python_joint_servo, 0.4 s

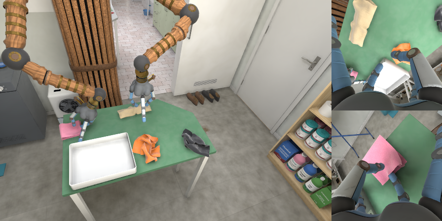R joints 24 48 -122 82 41 -96 -7, 464 -165 876, 0 -58 -81, 1 81 -58, 25, tips 0 -22 179, 145 0 158, 0 22 179, -143 0 160. L joints 53 74 -118 109 64 -70 -35, 570 231 1068, 0 0 -100, 17 99 0, 40, tips 0 30 179, 146 0 157, 0 -30 179, -146 0 157. Torso joints 675. Base. Camera 1378 15 1860, -64 30 -70, 34 94 9
right.servo_j([0.426, 0.834, -2.136, 1.423, 0.717, -1.675, -0.114])
right.gripper.move(0.025)
right.move_thumb(0.000, -0.022, 0.179)
right.move_index(0.145, 0.000, 0.158)
right.move_middle(0.000, 0.022, 0.179)
right.move_ring(-0.143, 0.000, 0.160)
left.servo_j([0.926, 1.290, -2.059, 1.898, 1.117, -1.226, -0.617])
left.gripper.move(0.040)
left.move_thumb(0.000, 0.030, 0.179)
left.move_index(0.146, 0.000, 0.157)
left.move_middle(0.000, -0.030, 0.179)
left.move_ring(-0.146, 0.000, 0.157)
torso.move(0.675)
base.move(0.000, 0.000, 0.000)

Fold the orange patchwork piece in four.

right.servo_j([0.434, 0.839, -2.139, 1.434, 0.717, -1.679, -0.114])
right.gripper.move(0.024)
right.move_index(0.146, 0.000, 0.157)
right.move_middle(0.000, 0.023, 0.179)
right.move_ring(-0.146, 0.000, 0.157)
left.move_thumb(0.000, 0.030, 0.178)
left.move_middle(0.000, -0.031, 0.179)
left.move_ring(-0.145, 0.000, 0.158)
